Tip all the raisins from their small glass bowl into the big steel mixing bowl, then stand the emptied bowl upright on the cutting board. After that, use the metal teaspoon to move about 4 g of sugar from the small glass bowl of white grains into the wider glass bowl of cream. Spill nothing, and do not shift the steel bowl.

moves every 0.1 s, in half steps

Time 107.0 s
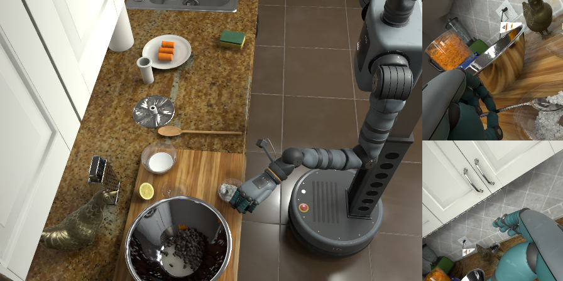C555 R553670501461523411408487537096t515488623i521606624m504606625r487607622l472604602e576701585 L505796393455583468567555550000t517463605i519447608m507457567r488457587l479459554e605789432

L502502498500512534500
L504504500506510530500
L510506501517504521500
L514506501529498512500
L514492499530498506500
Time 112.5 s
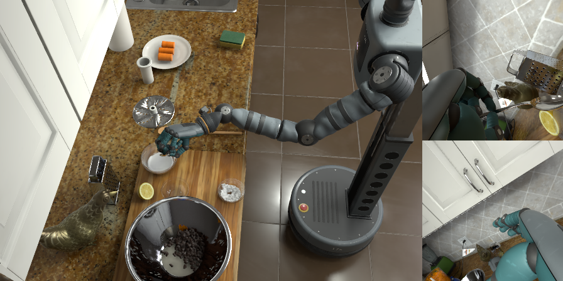C555 R553670501461523411408487537096t515488623i521606624m504606625r487607622l472604602e576701585 L452773425453558433579561497000t517463605i519447608m507457567r488457587l479459554e560768440

L564486474517472489500e510510497
L570492471515468487500e505504490
L570496469513466485500e504502494
L570500471513468485500
L570502471513468485500
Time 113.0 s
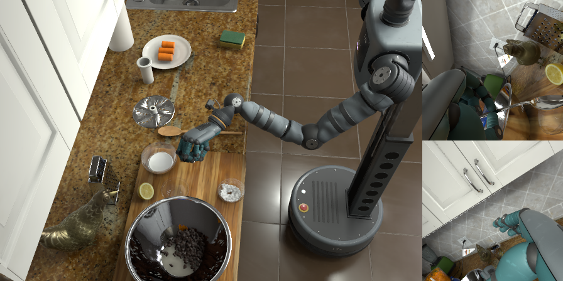C555 R553670501461523411408487537096t515488623i521606624m504606625r487607622l472604602e576701585 L472772417482573434581549531000t517463605i519447608m507457567r488457587l479459554e563771439

L570504471513466485500
L572504471513466483500
L572506469513466483500
L570508467513466485500
L570510467513468485500
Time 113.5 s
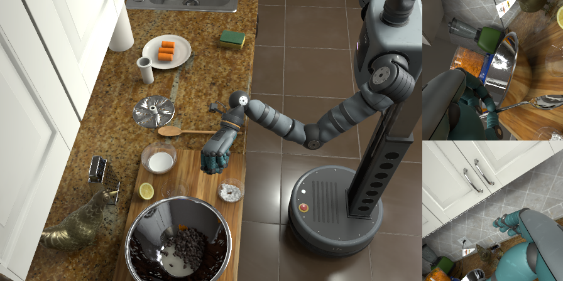C555 R553670501461523411408487537096t515488623i521606624m504606625r487607622l472604602e576701585 L492775409512581443573532561000t517463605i519447608m507457567r488457587l479459554e564772440

L570512469513468485500
L570514469511466483500
L570516467511466483500
L568518467513468485500
L558516474511474489500
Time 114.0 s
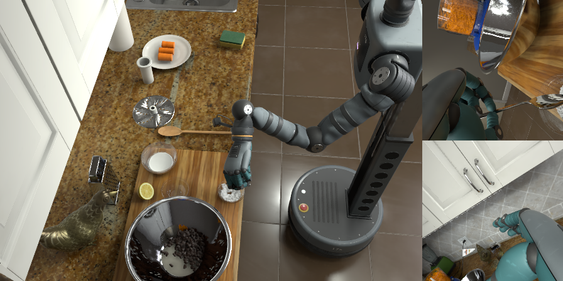C555 R553670501461523411408487537096t515488623i521606624m504606625r487607622l472604602e576701585 L512779401538584460554514583000t517463605i519447608m507457567r488457587l479459554e566773438

L543512481507482491500
L523506490504490494500
hold
hold
hold
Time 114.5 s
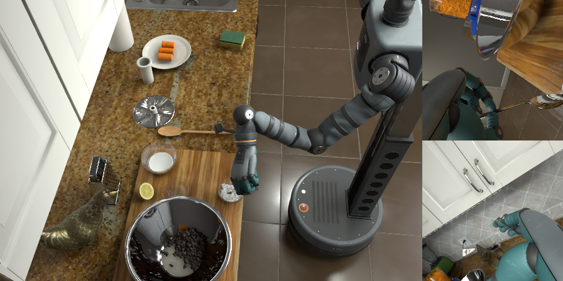C555 R553670501461523411408487537096t515488623i521606624m504606625r487607622l472604602e576701585 L516781399543583465549510586000t517463605i519447608m507457567r488457587l479459554e566773437

L504514496502502504500
L505530490502504506500
L505534490502504504500
L504528494
L502524498502500502500
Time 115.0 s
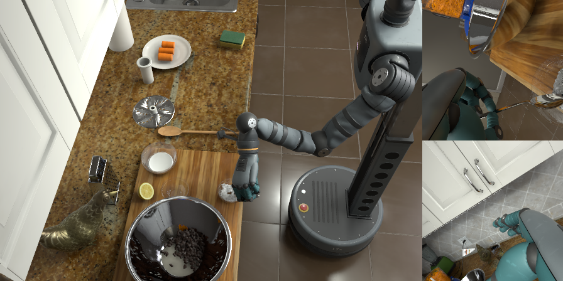C555 R553670501461523411408487537096t515488623i521606624m504606625r487607622l472604602e576701585 L516788397540585466551510585000t517463605i519447608m507457567r488457587l479459554e570777436

L502522498
L498518496508498505500
L492514495517496509500
L489512493517498515500
L491512491513504519500
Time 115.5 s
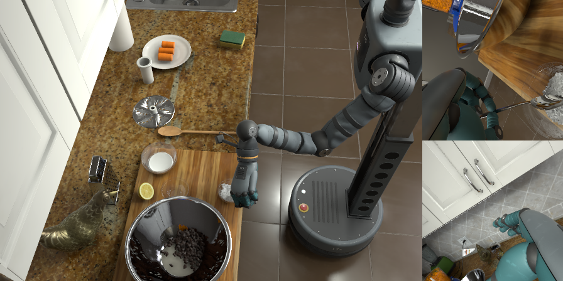C555 R553670501461523411408487537096t515488623i521606624m504606625r487607622l472604602e576701585 L514793396533591476549505587000t517463605i519447608m507457567r488457587l479459554e570777436

L493512490509508521500
L493512492508510524500
L494510494502512526500
L496506494494516528500
L498502496488518531500e555526488
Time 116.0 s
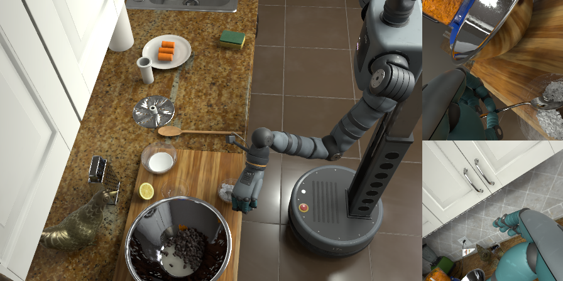C555 R553670501461523411408487537096t515488623i521606624m504606625r487607622l472604602e576701585 L510796393507596475557517580000t517463605i519447608m507457567r488457587l479459554e579782436

L498500498486518531500
L500500498486518531500e561520480
L500500498486516531500
L500500498486516531500
L502502498486516531500
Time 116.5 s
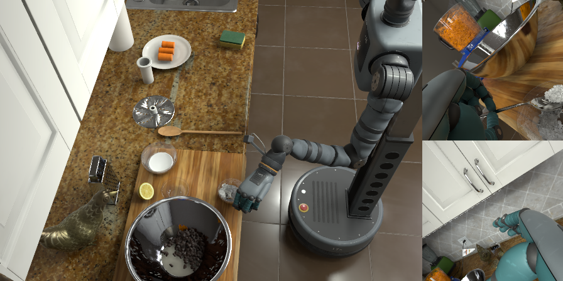C555 R553670501461523411408487537096t515488623i521606624m504606625r487607622l472604602e576701585 L508796392475590463560544566000t517463605i519447608m507457567r488457587l479459554e597788432

L502504500488514533500
L502504500490512535500
L502504498494510534500e546504503
L504506500500508530500e540500493
L509506507514504523500e529496488
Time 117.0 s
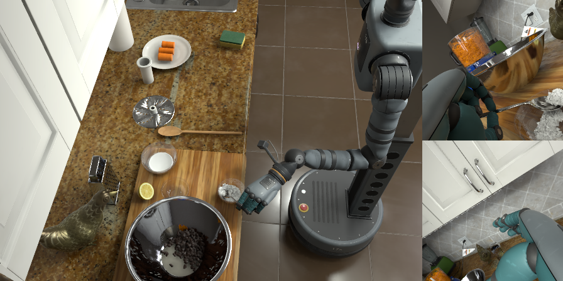C555 R553670501461523411408487537096t515488623i521606624m504606625r487607622l472604602e576701585 L508797392447576463550563559000t517463605i519447608m507457567r488457587l479459554e611790432

L513502511527500516500
L515490509529498510500
L516480505524498504500
L514474503518498501500
L512474503512500499500
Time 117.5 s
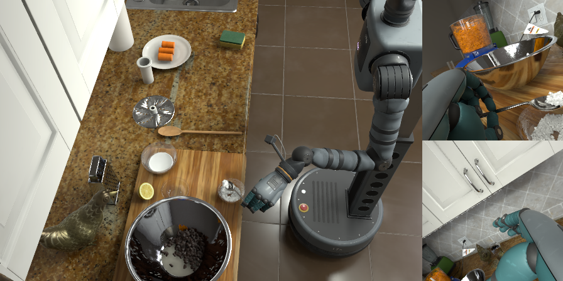C555 R553670501461523411408487537096t515488623i521606624m504606625r487607622l472604602e576701586 L511794395442579480545552573000t517463605i519447608m507457567r488457587l479459554e615789430

L508482501
hold
L502498500
hold
hold
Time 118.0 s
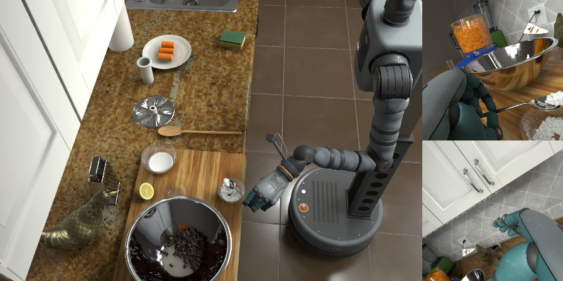C555 R553670501461523411408487537096t515488623i521606624m504606625r487607622l472604602e576701586 L511792395442579481545551573000t517463605i519447608m507457567r488457587l479459554e615788428

hold
L484498507
L469498514500504500500
L459498521500506500500
L455498523500506500500
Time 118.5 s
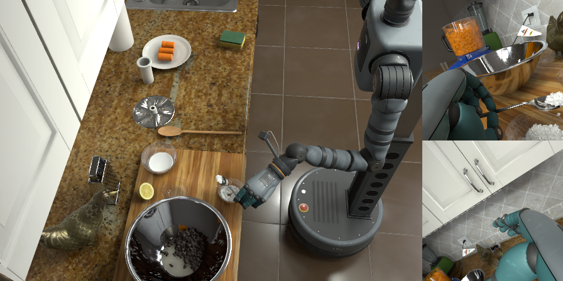C555 R553670501461523411408487537096t515488623i521606624m504606625r487607622l472604602e576701586 L504792398442579482548551572000t517463605i519447608m507457567r488457587l479459554e609789429

L455498521502504500500
L457498521502504500500e458496499
L457498521500506502500
L455496521500506502500
L455496521500506500500
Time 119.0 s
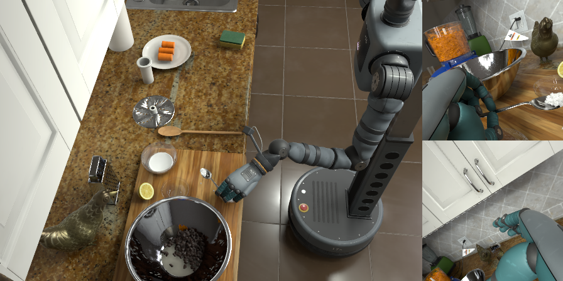C555 R553670501461523411408487537096t515488623i521606624m504606625r487607622l472604602e576701585 L491792403441579486551550570000t517463605i519447608m507457567r488457587l479459554e598788430

L455498521500506500500
L455498521500506500500
L457498523500506500500
L457498523500506500500
L455498521500506502500
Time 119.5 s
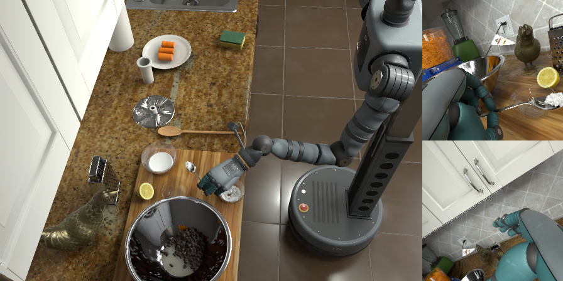C555 R553670501461523411408487537096t515488623i521606624m504606625r487607622l472604602e576701585 L478792409441580489555550567000t517463605i519447608m507457567r488457587l479459554e586785432

L455498521
L457496521502504500500
L457496523502506500500
L455496521500506500500
L455498521500506500500
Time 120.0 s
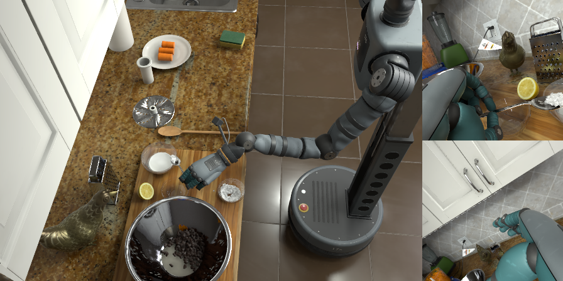C555 R553670501461523411408487537096t515488623i521606624m504606625r487607622l472604602e576701585 L464792415440580492558550564000t517463605i519447608m507457567r488457587l479459554e575780435

L457498521500506500500
L459496521496506500500
L461492521490506499500
L471488518480506497500
L485484513470504494500
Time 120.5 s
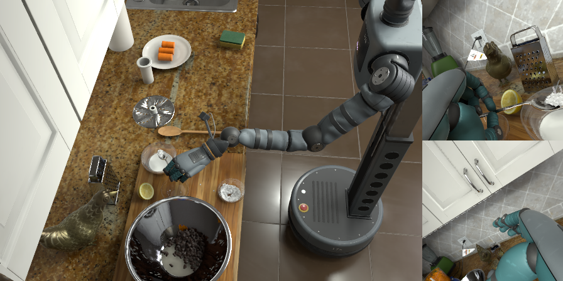C555 R553670501461523411408487537096t515488623i521606624m504606625r487607622l472604602e576701585 L454791420441580489562554557000t517463605i519447608m507457567r488457587l479459554e566773439

L495482508465502492500
L501482508464504494500
L501484508464504494500e492490497
L500484506466504494500
L498482506465504492500
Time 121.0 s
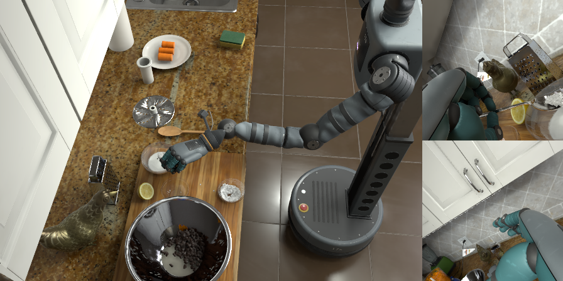C555 R553670501461523411408487537096t515488623i521606624m504606625r487607622l472604602e576701585 L453786421446575462568566532000t517463605i519447608m507457567r488457587l479459554e563771439

L497484512465506492500
L495484516465508492500
L493484518465508490500
L493484518465508490500
L495486518467508490500
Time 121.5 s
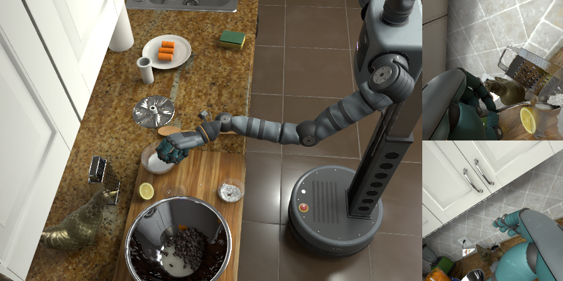C555 R553670501461523411408487537096t515488623i521606624m504606625r487607622l472604602e576701585 L450782425449563442576565505000t517463605i519447608m507457567r488457587l479459554e561769440

L495486516467510490500
L495484516467510490500
L495484514471508492500
L497490512476506494500
L500494506
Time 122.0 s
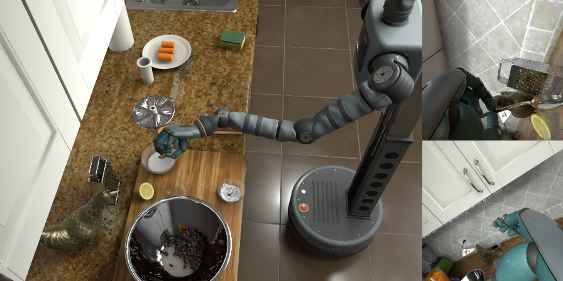C555 R553670501461523411408487537096t515488623i521606624m504606625r487607622l472604602e576701585 L448778428449550430580557482000t517463605i519447608m507457567r488457587l479459554e559766441

hold
L504498500500500500500
hold
hold
hold
